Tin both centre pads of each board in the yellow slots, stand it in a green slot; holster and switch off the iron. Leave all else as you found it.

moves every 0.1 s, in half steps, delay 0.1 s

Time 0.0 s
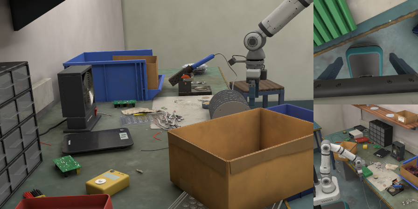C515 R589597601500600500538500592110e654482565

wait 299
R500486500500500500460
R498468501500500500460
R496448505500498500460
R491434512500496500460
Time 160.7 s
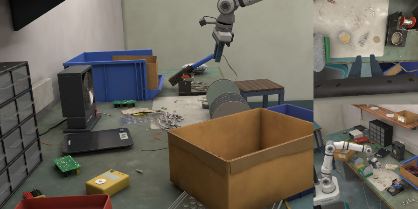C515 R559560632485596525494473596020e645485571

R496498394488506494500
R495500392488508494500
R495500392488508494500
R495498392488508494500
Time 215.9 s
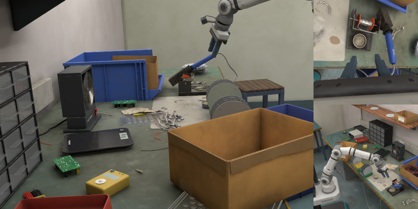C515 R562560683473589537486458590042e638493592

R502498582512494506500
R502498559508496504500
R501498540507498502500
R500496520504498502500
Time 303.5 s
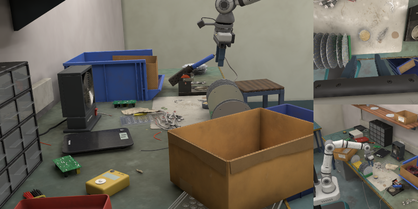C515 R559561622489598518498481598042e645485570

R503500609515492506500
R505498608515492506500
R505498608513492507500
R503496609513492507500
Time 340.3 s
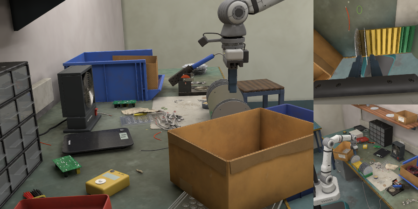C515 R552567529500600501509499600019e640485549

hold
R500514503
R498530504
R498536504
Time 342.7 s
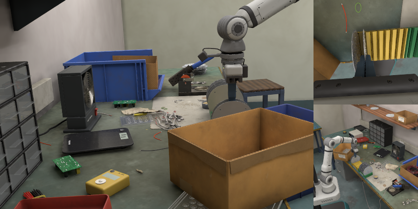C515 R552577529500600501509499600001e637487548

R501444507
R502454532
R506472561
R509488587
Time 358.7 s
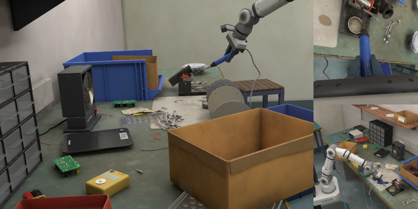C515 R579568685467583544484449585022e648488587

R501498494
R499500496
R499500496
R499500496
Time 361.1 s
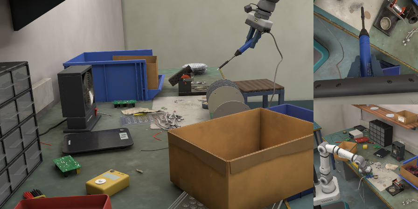C515 R602551659468594512451472583022e663482570

R526490439485480491500
R519494433487480493500
R514496426488482494500
R508498423488484494500
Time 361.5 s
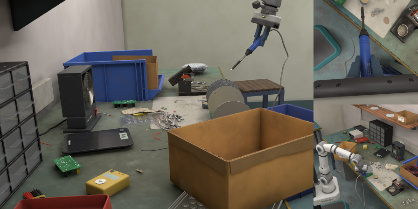C515 R606549648471596500439482577022e665481566

R502500418488486494500
R498504413489488496500
R493504409492490496500
R491504406493492498500
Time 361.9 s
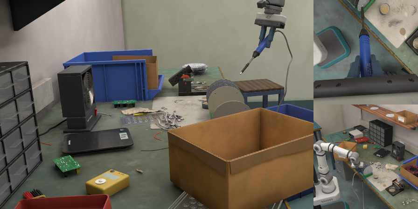C515 R607550628476596488430491571022e670481555

R487506404493492498500
R487508404493492498500
R484508404495492496500
R481510403496494498500
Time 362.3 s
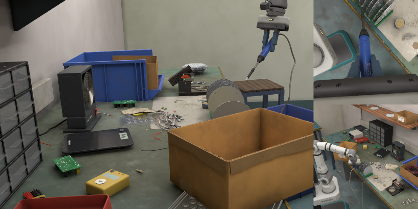C515 R605551610478596484427495568022e676481549

R478514403494494499500
R477518404494494499500
R476520417
R485512451497498500500
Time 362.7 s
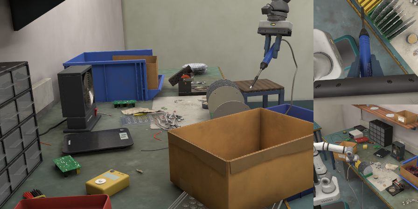C515 R600554589481596480423498564022e684482545

hold
hold
hold
hold
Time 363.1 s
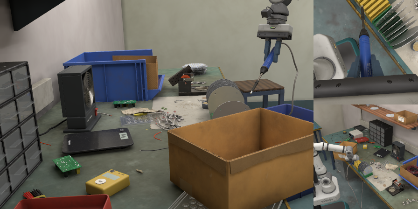C515 R598556583481596478423499563022e686483546

hold
hold
hold
hold
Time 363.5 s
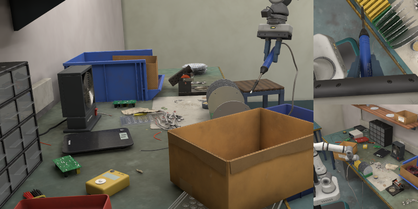C515 R598556583481596478423499563022e686483546

hold
hold
hold
hold
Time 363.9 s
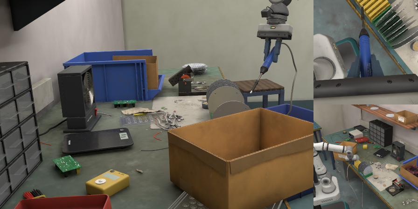C515 R598556583481596479423499563022e686483546

hold
hold
hold
hold
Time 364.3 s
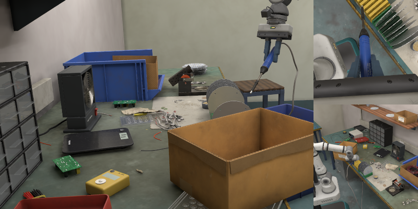C515 R598556583481596479423499563022e686483546

hold
hold
hold
hold
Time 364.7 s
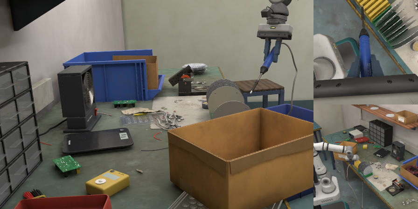C515 R598556583481596479423499563022e686483546

hold
hold
hold
hold
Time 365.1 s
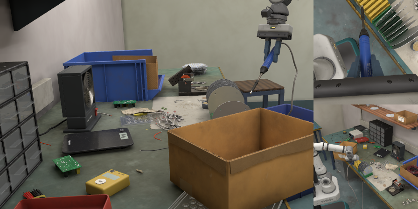C515 R598556583481596479423499563022e686483546

hold
hold
hold
hold
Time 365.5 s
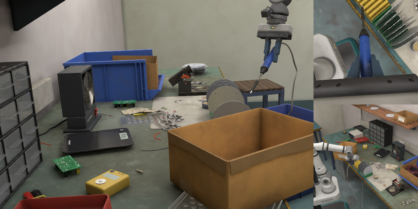C515 R598556583481596479423499563022e686483546

hold
hold
hold
hold
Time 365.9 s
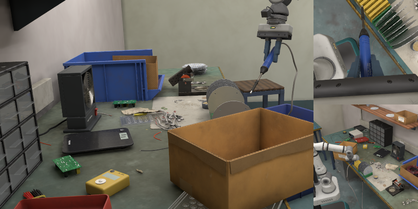C515 R598556583481596479423499563022e686483546

hold
hold
hold
hold
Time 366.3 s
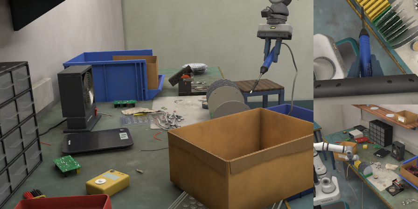C515 R598556583481596479423499563022e686483546

hold
hold
hold
hold
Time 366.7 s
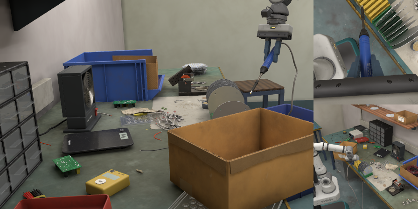C515 R598556583481596479423499563022e686483546

hold
hold
hold
hold
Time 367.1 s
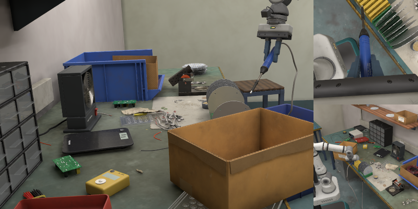C515 R598556583481596479423499563022e686483546

hold
hold
hold
hold
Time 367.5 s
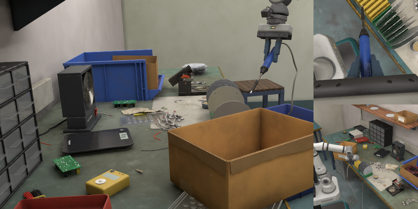C515 R598556583481596479423499563022e686483546

hold
hold
hold
hold
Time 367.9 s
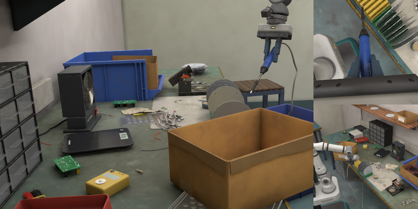C515 R598556583481596479423499563022e686483546

hold
hold
hold
hold
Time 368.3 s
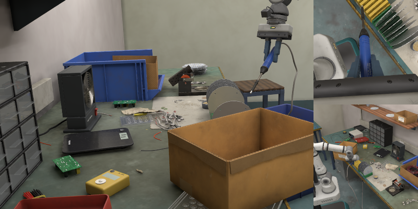C515 R598556583481596479423499563022e686483546

hold
hold
hold
R494502489
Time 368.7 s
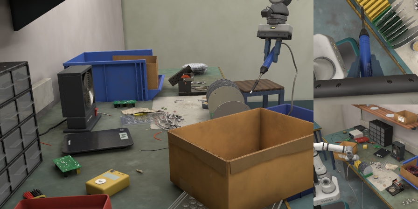C515 R598556583481596479423499563022e686483546

R488506479500498500500
R482512466500494500500
R474514460500492500500
R470516455499492498500
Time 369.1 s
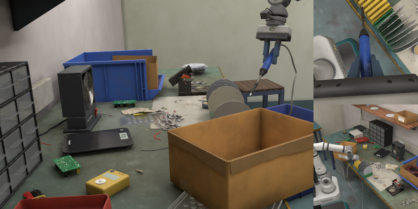C515 R596558579481596478422499562022e686483547

R474514457497492500500
R482512466497494500500
R487506477498496501500
R491502489
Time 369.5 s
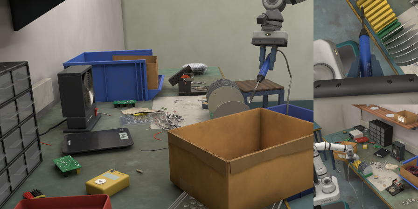C515 R591561570483596477418500558022e684482551

hold
hold
hold
hold
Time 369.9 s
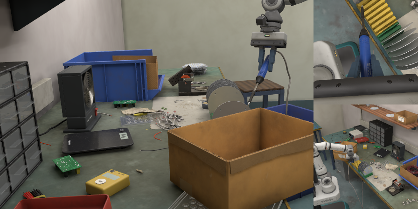C515 R589561568483596476418500557022e684482551

hold
hold
hold
hold
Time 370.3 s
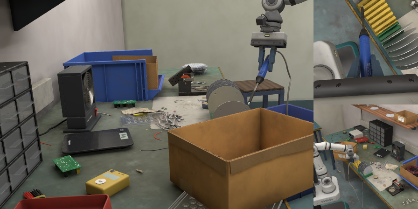C515 R590561568483596476418500557022e684482551

hold
hold
hold
hold
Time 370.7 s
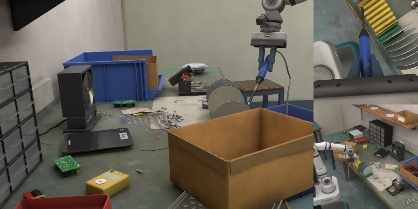C515 R590561568483596476418499557022e684482551

hold
hold
hold
hold
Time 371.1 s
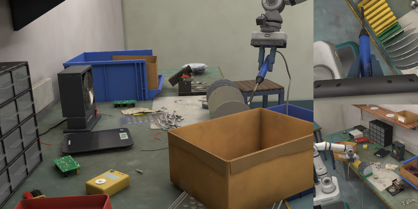C515 R590561568483596476418500557022e684482551

R491504492
R477508483
R462514474
R454518470
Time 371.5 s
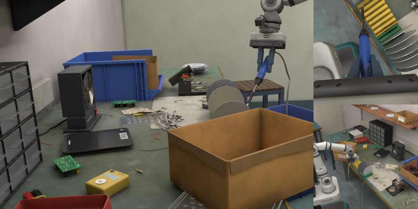C515 R587562567483596476418500557022e682482552

R454518467
R460516471
R472512476
R483508481
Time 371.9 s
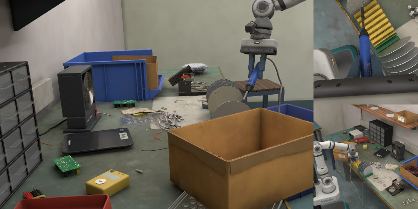C515 R578566560483596476418500557022e674481556

R491506485500500500500
R493504488
R496502488
R498500491
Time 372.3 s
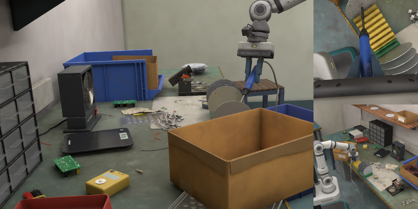C515 R575568556483596476418500557022e671481556

R501500494
hold
hold
hold
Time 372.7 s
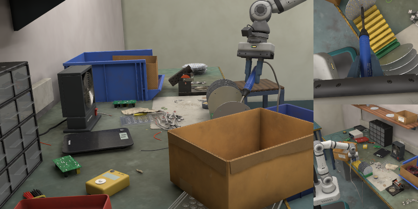C515 R575568556483596477418499557022e671481556

hold
hold
hold
hold
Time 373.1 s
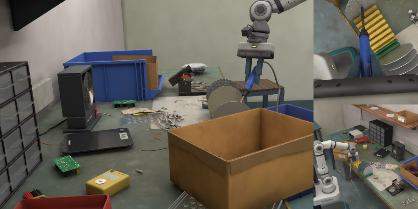C515 R575568556483596477418499557022e671481556

hold
hold
hold
hold
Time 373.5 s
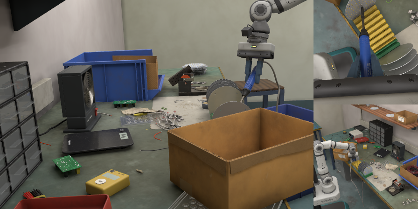C515 R575568556483596477418499557022e671481556

hold
hold
hold
hold
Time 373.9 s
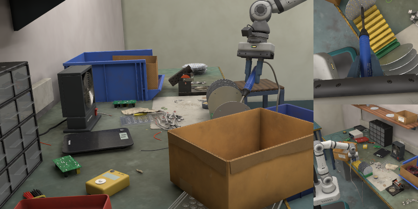C515 R575568556483596477418499557022e671481556

R500500503
R501502507
R501508507
R501514504
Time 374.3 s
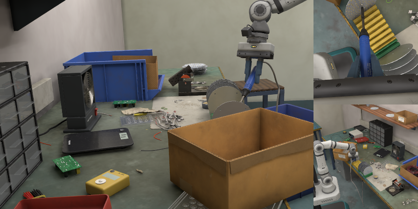C515 R575569557483596476418500557022e670481556

R500514500
R500510497
R501506494
R499502493
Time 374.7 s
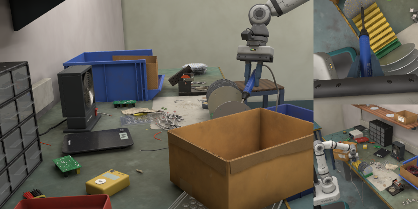C515 R575571557483596476418500557022e670481557

hold
hold
hold
hold
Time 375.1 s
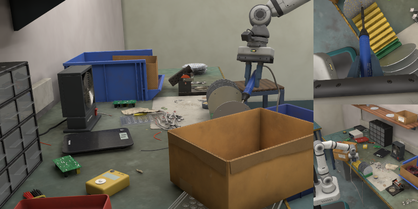C515 R575572556483596477418499557022e670481557

hold
hold
hold
hold
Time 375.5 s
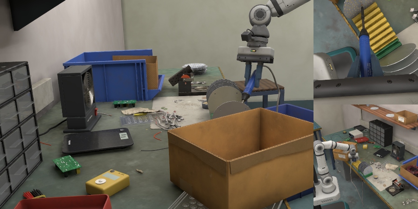C515 R575572556483596477418499557022e670481557

hold
hold
hold
hold
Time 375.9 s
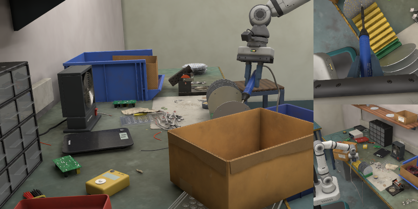C515 R575572556483596477418499557022e670481557

hold
hold
hold
hold
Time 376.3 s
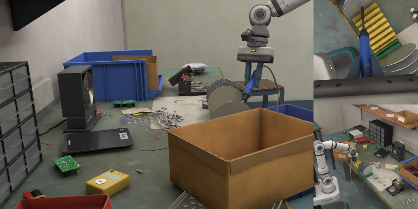C515 R575572556483596477418499557022e670481557

R502496503
R507494512
R515490519
R523484520
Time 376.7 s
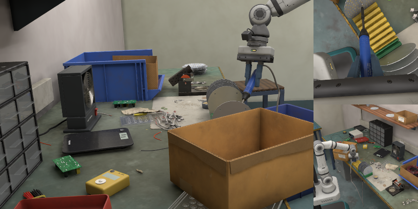C515 R575571557483596476418500557022e670481556

R536476523
R543470530
R546468530
R542472528
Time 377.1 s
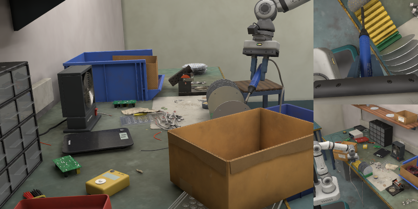C515 R582566562483596476418499557022e677481555

R534478522
R524484514
R511492507
hold
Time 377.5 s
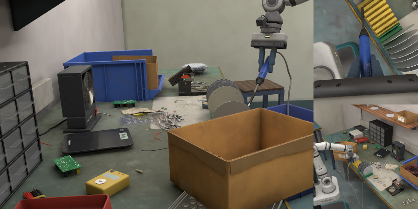C515 R590561567483596476418500557022e684482551

R500500500
hold
hold
hold
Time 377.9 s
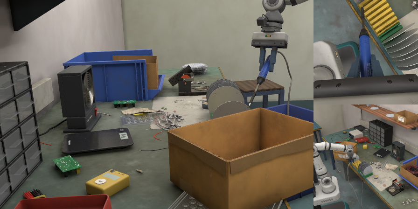C515 R590562567483596476418500557022e684482551

hold
hold
hold
hold
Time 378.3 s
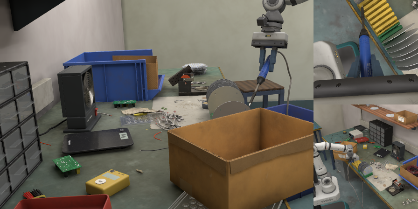C515 R590562567483596476418500557022e684482551

hold
hold
hold
hold
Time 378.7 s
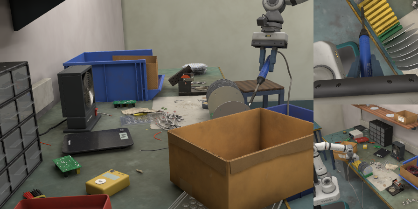C515 R590562567483596476418500557022e684482551

hold
hold
hold
R505494516
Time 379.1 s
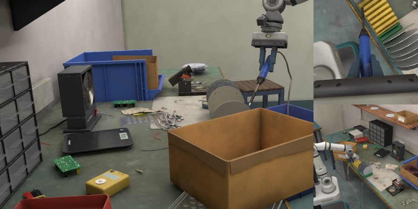C515 R590562567483596476418500557022e684482551

R510488533
R519482554501502502500
R525478572503504500500
R530472588503504500500
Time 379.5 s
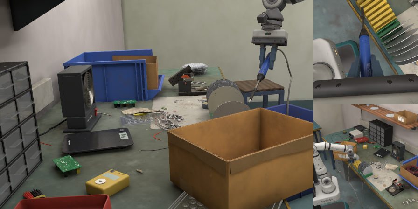C515 R592559574483596476418499557022e684482550

R531472595503504500500
R531474600506504501500
R527478600506506501500
R523484601506506501500
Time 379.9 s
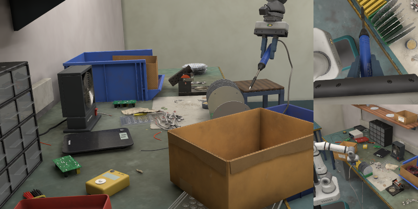C515 R599554593481596479420497560022e680482548

R518488602506508501500
R518488602507508502500
R517490601507508502500
R514492600507508502500
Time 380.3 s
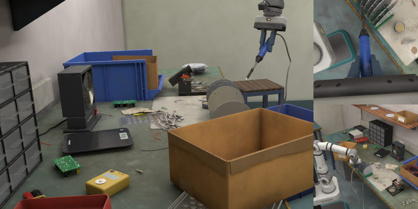C515 R604550617478596484424493564022e671481555

R511492600507510502500
R510492598507512502500
R509494594508512504500
R505496592509512505500
